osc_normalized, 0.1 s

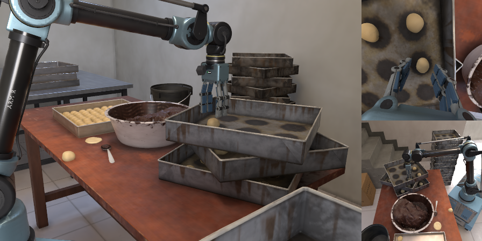R 657 -577 207, 0 0 -100, 71 71 0, 62. Camera -457 -601 478, 95 12 -27, 13 -99 0

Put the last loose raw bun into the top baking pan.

[-0.007, 0.107, 0.083, 0.000, 0.000, 0.000, -0.03]
